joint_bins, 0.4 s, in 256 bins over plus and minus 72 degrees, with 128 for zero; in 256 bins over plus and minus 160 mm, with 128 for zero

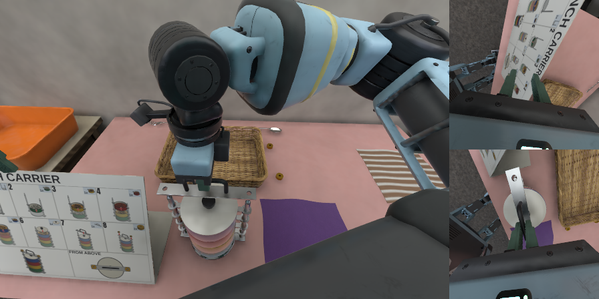R joints 125 23 -85 118 107 -93 28, 352 -48 1091, 0 0 -100, 93 -38 0, 8. L joints 148 54 -111 109 -67 92 -52, 440 279 1131, 0 0 -100, 97 -25 0, 32. Torso joints 454. Base. Head -18 46. Camera 162 -25 1370, 66 -22 -72, -31 -95 0

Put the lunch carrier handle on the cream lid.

127 128 127 129 127 129 128 0 128 128 128 128 128 128 128 75 128 128 128 128 128 128
